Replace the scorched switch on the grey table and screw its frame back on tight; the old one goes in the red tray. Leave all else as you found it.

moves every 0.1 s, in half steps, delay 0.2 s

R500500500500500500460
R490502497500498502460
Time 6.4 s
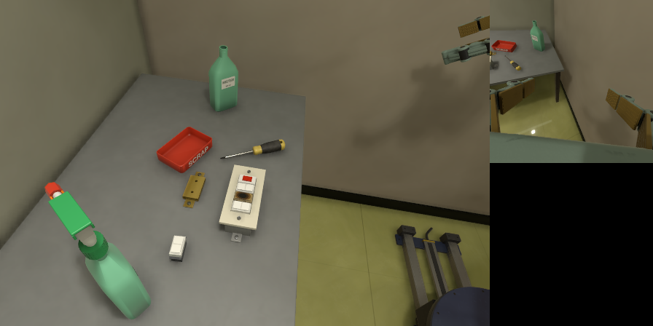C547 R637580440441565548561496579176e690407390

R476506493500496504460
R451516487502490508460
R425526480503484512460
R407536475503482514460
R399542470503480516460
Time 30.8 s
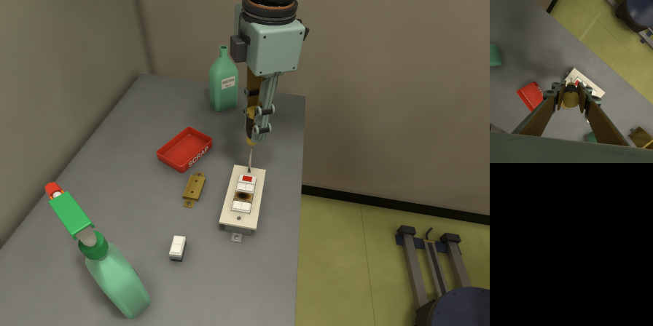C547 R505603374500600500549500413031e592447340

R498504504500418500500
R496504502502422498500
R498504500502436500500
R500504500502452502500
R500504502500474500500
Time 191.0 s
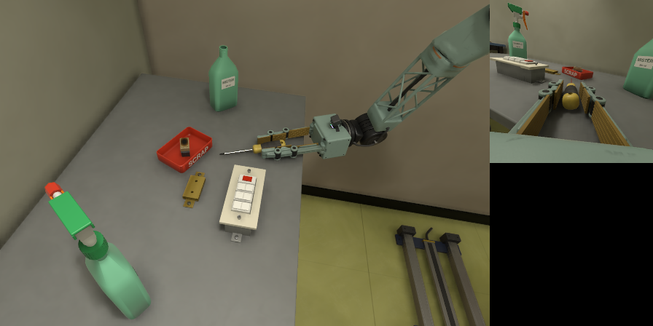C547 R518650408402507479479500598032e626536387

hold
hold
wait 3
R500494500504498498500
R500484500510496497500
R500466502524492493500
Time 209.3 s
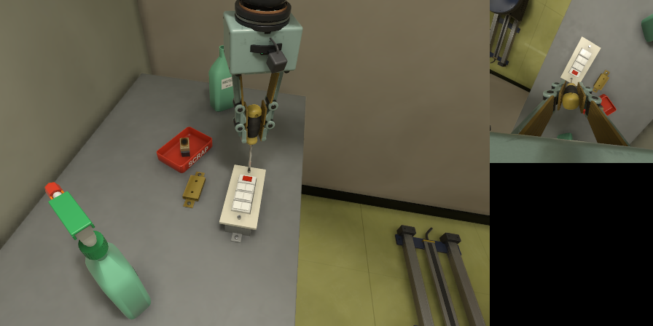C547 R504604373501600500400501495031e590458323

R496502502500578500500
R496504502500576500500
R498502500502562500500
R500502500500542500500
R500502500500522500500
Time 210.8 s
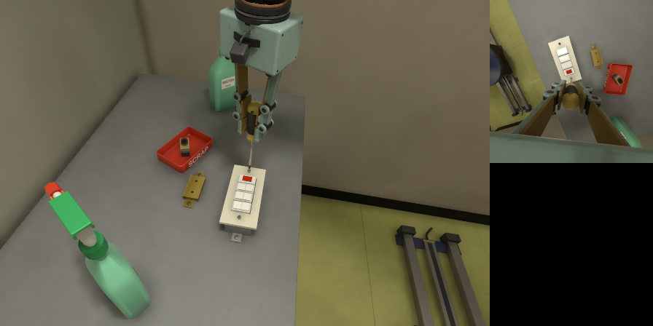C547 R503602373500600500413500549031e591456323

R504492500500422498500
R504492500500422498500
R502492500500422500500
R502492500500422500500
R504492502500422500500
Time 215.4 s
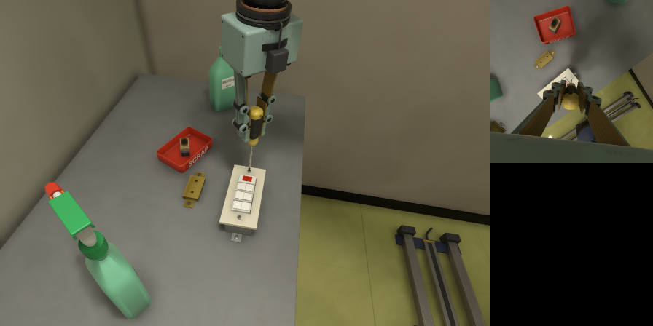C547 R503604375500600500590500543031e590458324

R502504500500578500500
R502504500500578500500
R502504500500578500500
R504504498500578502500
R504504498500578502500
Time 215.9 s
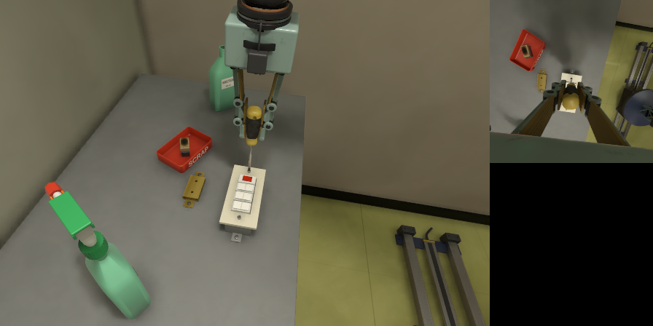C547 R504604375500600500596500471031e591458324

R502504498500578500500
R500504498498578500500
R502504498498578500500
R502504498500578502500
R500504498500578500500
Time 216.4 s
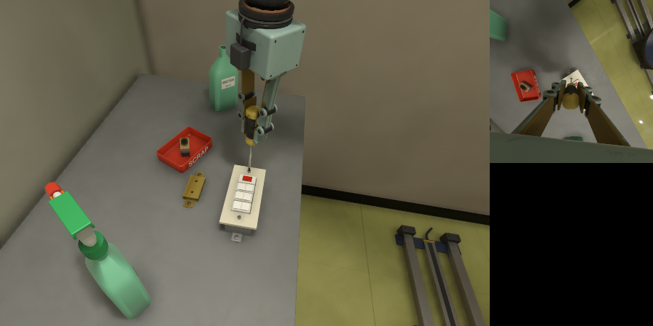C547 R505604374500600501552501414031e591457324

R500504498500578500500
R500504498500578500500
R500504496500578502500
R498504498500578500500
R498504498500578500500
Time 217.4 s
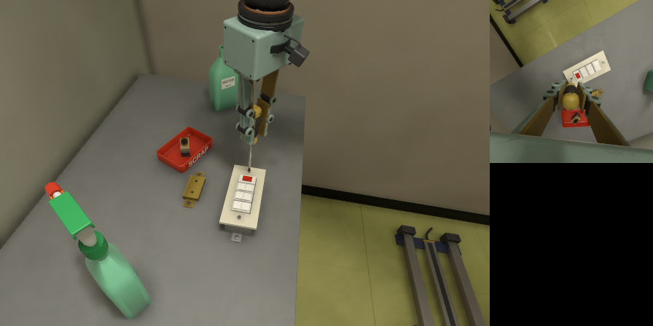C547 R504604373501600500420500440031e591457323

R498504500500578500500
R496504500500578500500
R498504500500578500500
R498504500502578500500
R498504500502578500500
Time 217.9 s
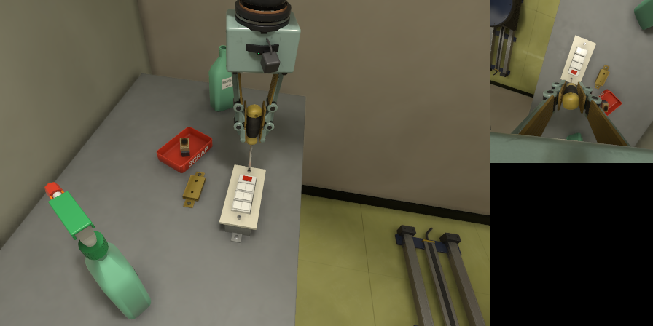C547 R504604373501600500401501510031e590458323

R498504502500574500500
R498504502500560500500
R498504502500544500500
R500504500502524500500
hold
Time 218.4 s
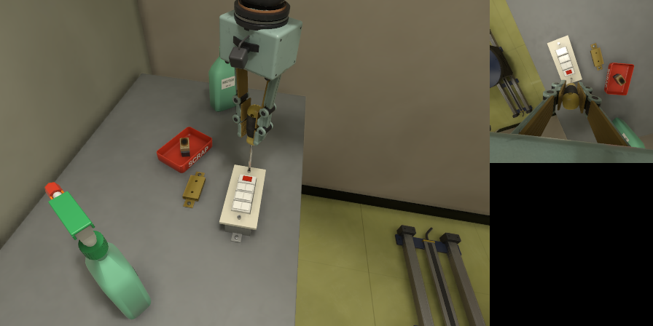C547 R503604373501600499424501565031e590459324

hold
hold
R498498500
R500494500500496500500
R500488500500484500500
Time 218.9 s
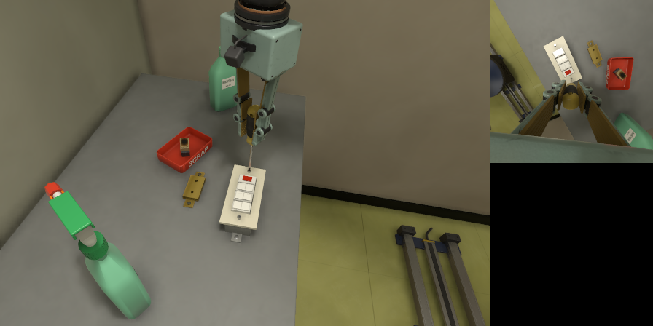C547 R503604373500600499427501568031e590458323

R502484500500468500500
R502486498500448500500
R502490498500430500500
R502494498500424500500
R504492498500422498500
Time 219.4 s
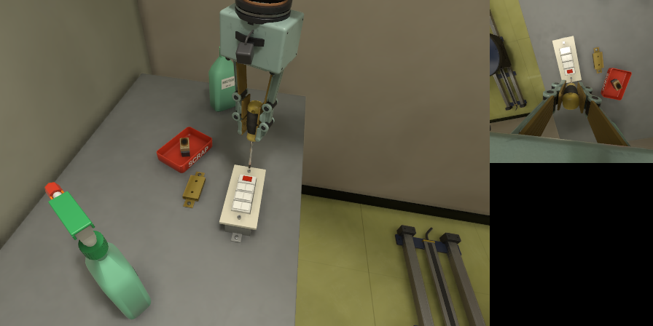C547 R503601373500600500407500536031e591456323

R504492500500422498500
R502492500500422500500
R502494500500422500500
R504492502500422500500
R504492502500422500500
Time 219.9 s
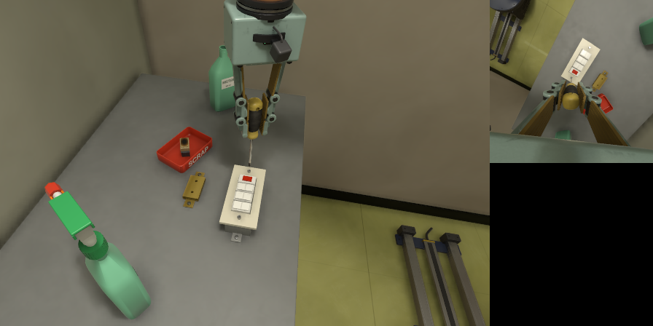C547 R504600373501600500407501463031e592454322

R502492502500422500500
R502494502500422500500
R502494502500422500500
R502492504500422500500
R500492504500422500500
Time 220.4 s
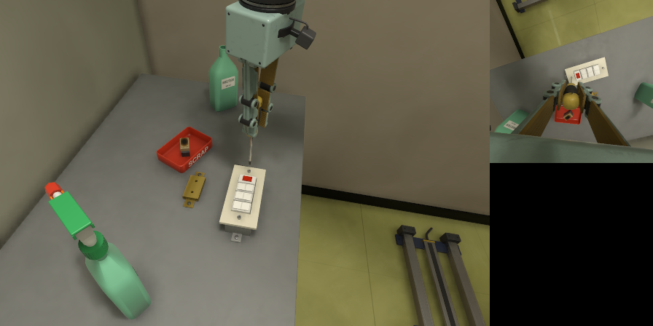C547 R505598373500600500456500410031e593453322

R500494504500422500500
R500496502500420500500
R500498502500422500500
R500500504500422500500
R500500504500422500500
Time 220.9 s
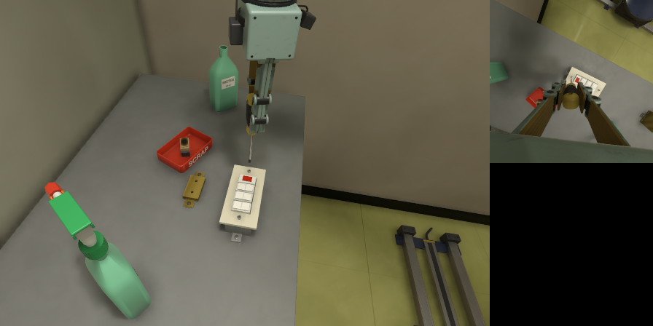C547 R505596374500600500529500404031e593452323

R498500502500422500500
R498500502500422500500
R498500502500422500500
R498500502500422500500
R496498502500422500500
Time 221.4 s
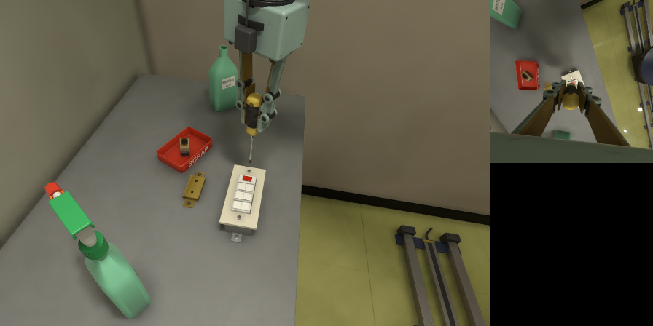C547 R504597375500600500586500449031e593453323

R496500502500422500500
R496500500500422502500
R496498500500422502500
R498498500500422500500
R498500498500422500500
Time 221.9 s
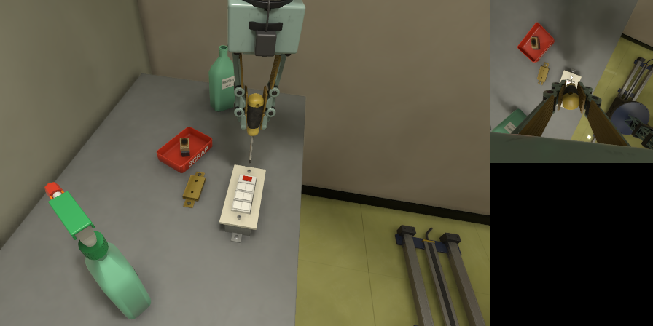C547 R503596375499600500598501521031e593454323

R498500498500424500500
R498498498500438500500
R498498498500456500500
R500500500500476500500
R500500500
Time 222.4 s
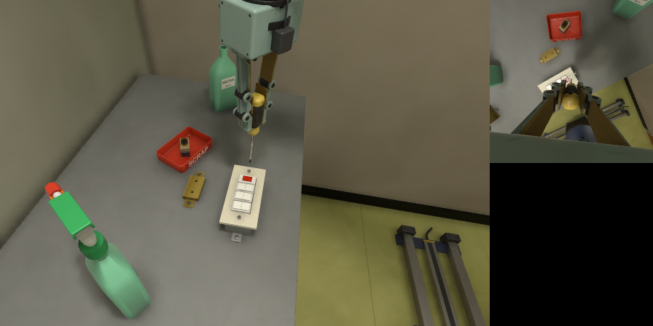C547 R503596375500600500567500574031e592454323

hold
R500500500500500500500
hold
R500502500
R500510500
R500522500
R500530500
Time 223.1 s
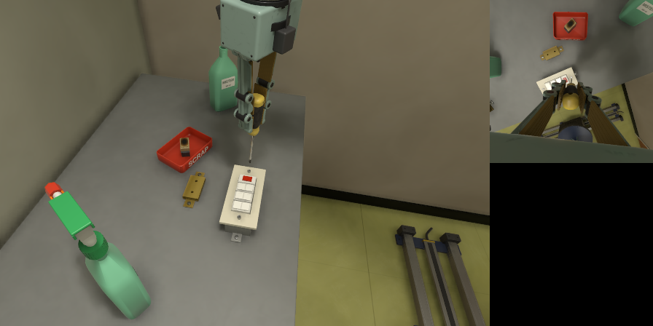C547 R503597375500600500565500576031e592455323

R500532500
R500524500
R500516500500504500500
R502508500500520500500
R502504500500540500500
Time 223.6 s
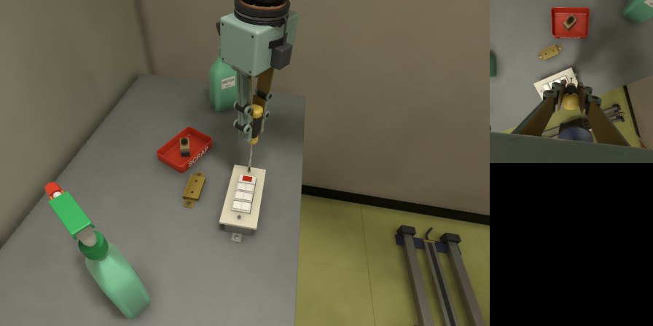C547 R503604375500600499566500575031e590459324

R502504502500560500500
R502504502500572500500
R502504502500576500500
R502504500500578500500
R502504500500578500500
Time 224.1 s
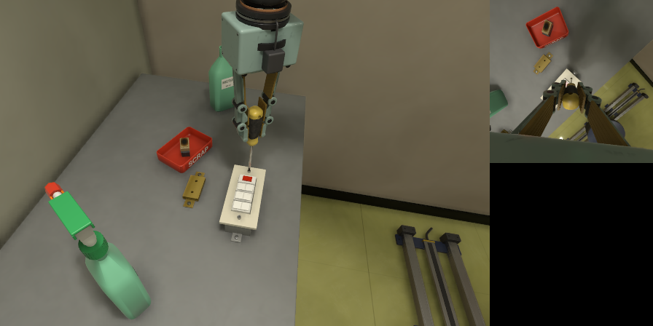C547 R504605375499600500596501529031e591458324

R502504500500578500500
R504504500500578500500
R502504500500578500500
R502504498500578500500
R502504498500576500500
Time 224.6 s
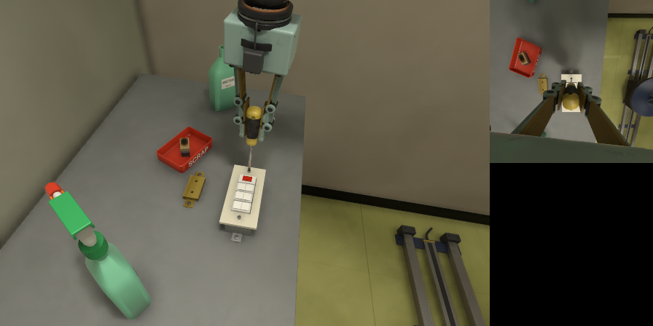C547 R504605375500600500590500457031e591458324

R502504498500576500500
R502504498500578500500
R502504498500578500500
R500504498500578500500
R500504496500578500500
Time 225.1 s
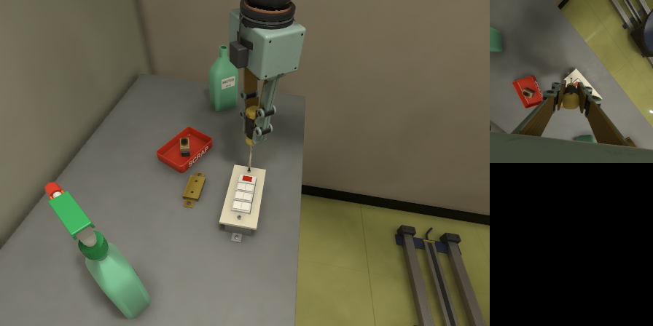C547 R505605374500600500538500408031e591457324

R500504496500576500500
R500504498500576500500
R500504498500576500500
R498504498500578500500
R498504498500578500500
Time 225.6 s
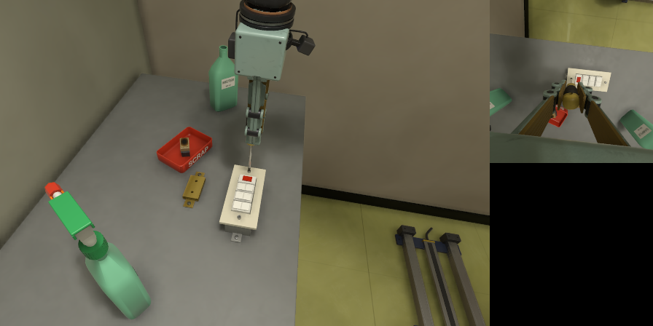C547 R505605373500600500466500406031e591457323

R498504498500576500500
R498504498500576500500
R496504498500578500500
R498504498502578500500
R496504500500578500500
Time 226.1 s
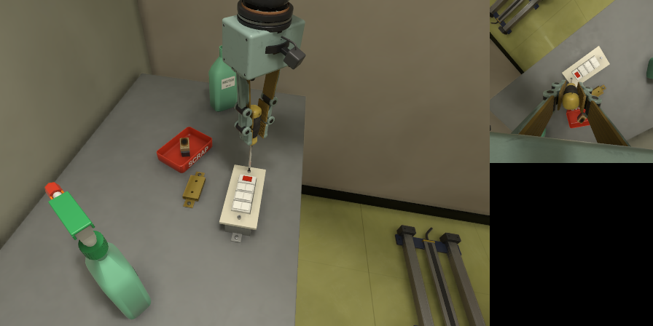C547 R504605373500600500412500453031e591457323

R496504500500578500500
R498504500500578500500
R498504500502578500500
R498504500502578500500
R496504502500574500500
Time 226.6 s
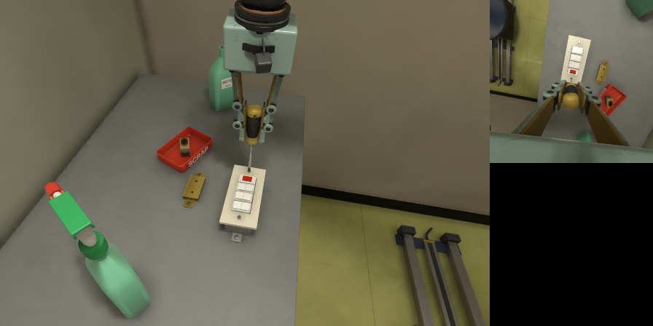C547 R504605373501600500403501525031e590458323

R498504502500560500500
R500504502500544502500
R500504500502524500500
hold
hold
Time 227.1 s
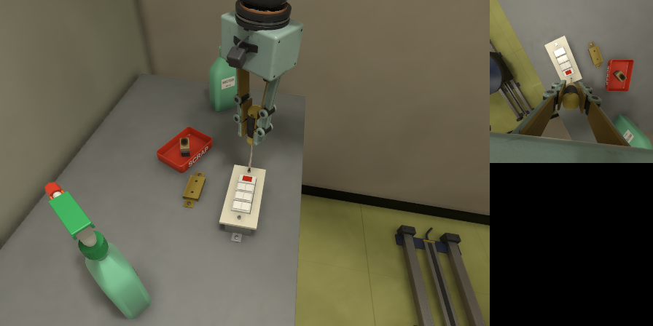C547 R503605373500600499427500568031e590458323

hold
R500498502
R500494500500496500500
R500488500500484500500
R500482500502468500500
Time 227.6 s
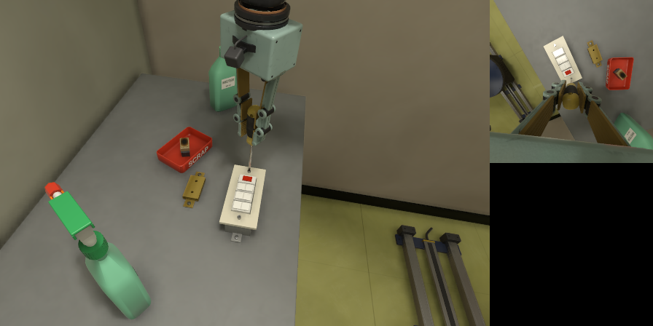C547 R503604373500600499426501568031e590458323

R502486498500448498500
R502492498500432498500
R502494498500422500500
R504492498500422500500
R504492500500422500500
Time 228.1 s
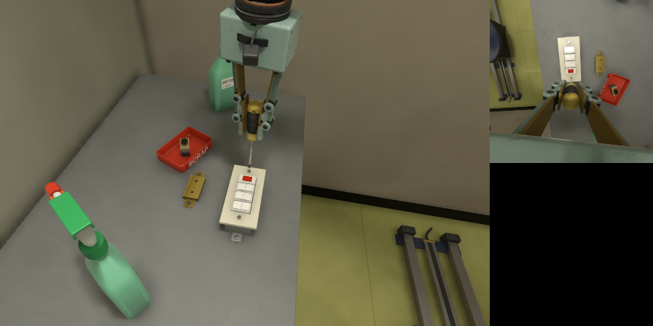C547 R503601373501600500402500522031e591456322

R502492502498422500500
R502492502498422498500
R504492500500422500500
R504494500500422500500
R504492502500422500500
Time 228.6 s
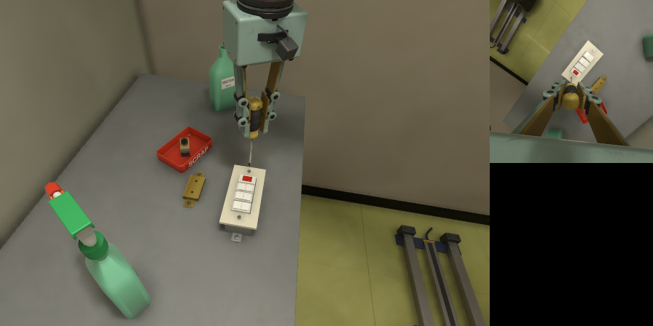C547 R504599373500600500413500450031e592454322

R502492504500422500500
R502492502500422500500
R500492502500422500500
R500494504500422500500
R500496504500422500500
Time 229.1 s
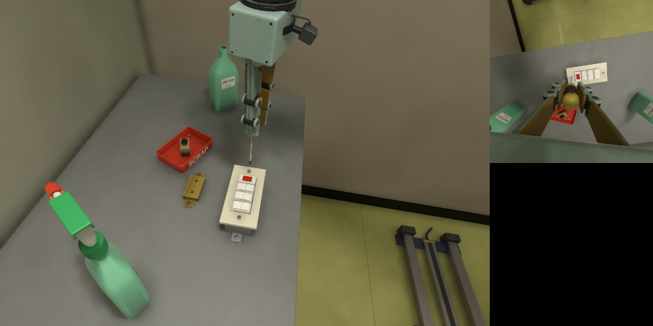C547 R505597373500600500470500405031e593453322

R500496504500422500500
R500498502500422500500
R500500502500420500500
R500500504500422500500
R498500504500422500500
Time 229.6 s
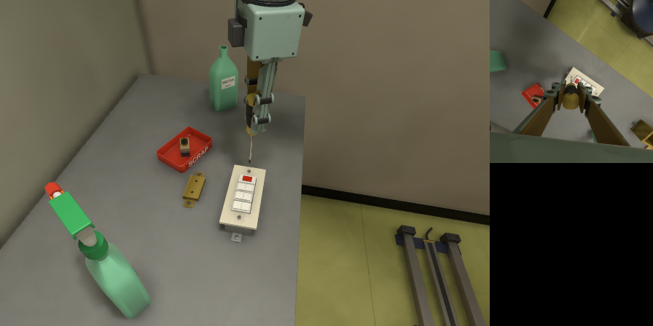C547 R505597374500600500543500410031e593453323

R498500502500422500500
R498500502500422502500
R498498502500422502500
R496498502500420500500
R496500500500422500500
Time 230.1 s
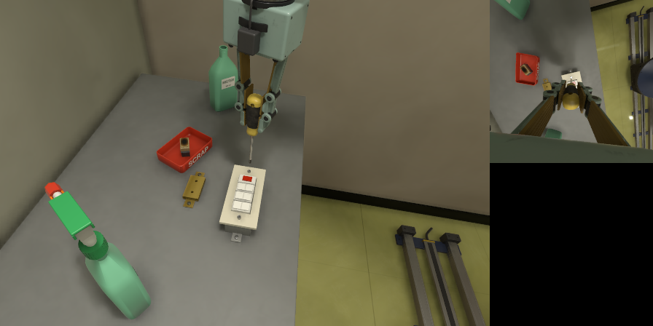C547 R504597375500600500593500462031e593453323

R496500500500422500500
R498498500500422502500
R496498500500422500500
R498500500500420500500
R498500498500422500500
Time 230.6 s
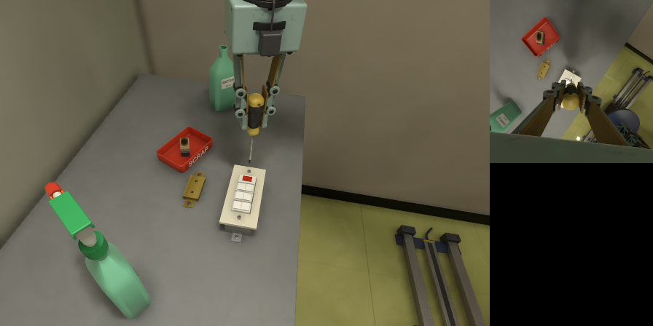C547 R503597375500600500594500535031e592454323

R498500498500438500500
R498498498500458500500
R500500500500478500500
R500500500500492500500
hold
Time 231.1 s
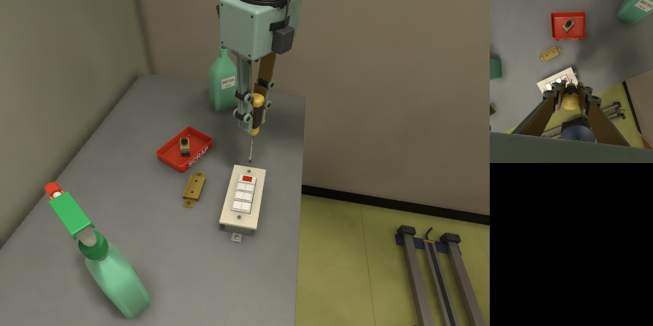C547 R503597375500600500565500576031e592455323

hold
R502510500
R500522498
R500532498
R500532500
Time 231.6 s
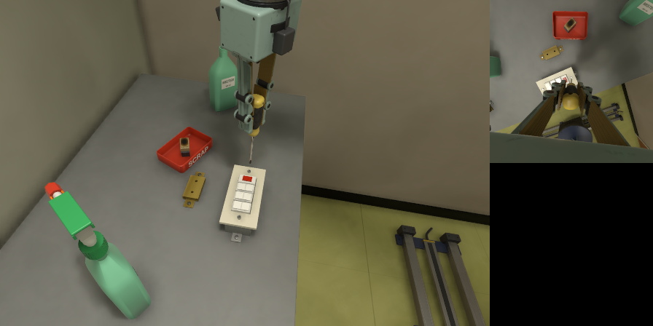C547 R503599375500600499565500576031e591456323

R500526500
R500516500500504502500
R500506500500520502500
R502504502500540500500
R502504502500560500500
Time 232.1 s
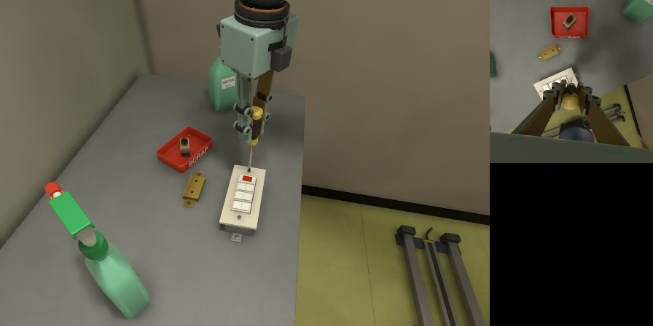C547 R503605374500600500570501572031e590458324

R502504502500572500500
R502504502500578500500
R502504502500578500500
R504502500500578500500
R504502500500578500500
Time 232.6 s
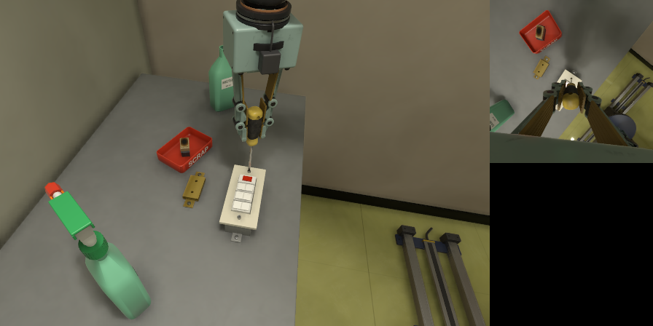C547 R504605375500600500599500514031e590458324

R502502500500578500500
R502502498500578500500
R502502498500578500500
R502502498500578500500
R502504498500578500500
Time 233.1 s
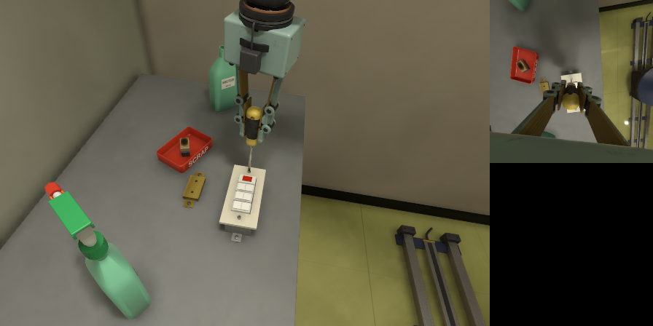C547 R504605375500600500583500444031e591457324

R502504498500576502500
R500502498498576500500
R500502498500576500500
R500502496500578500500
R500504498500578500500
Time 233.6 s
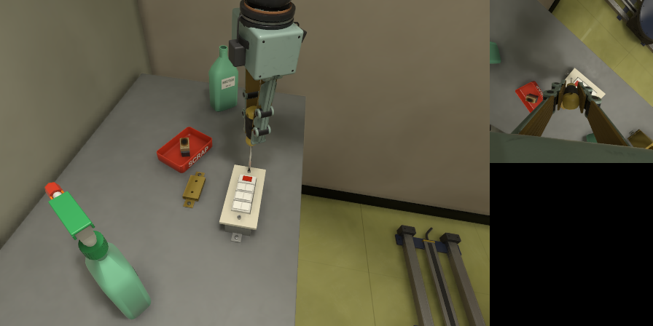C547 R505605374500600500524500403031e591457324

R500504498500576502500
R500502498500576502500
R498504498500578500500
R496502498500578500500
R496502498500578500500
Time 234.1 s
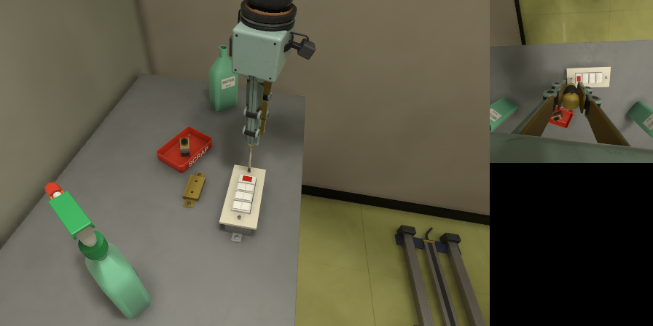C547 R505605373500600501453500412031e591456323

R498504498500576502500
R498504500500576500500
R498504500500578500500
R498504498500578502500
R496504500500578500500
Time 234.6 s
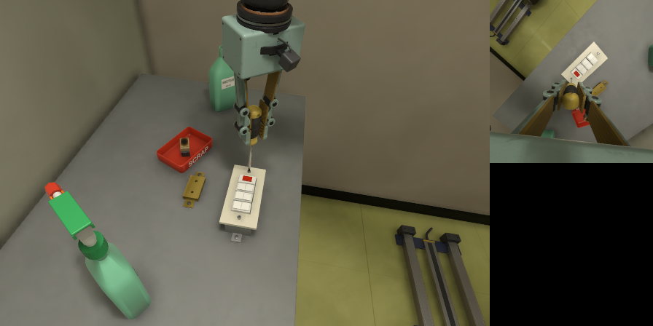C547 R504605373501600500406501466031e590457323

R496502500500578500500
R496502500500578500500
R498502500502578502500
R496504502500576500500
R496502502500560500500
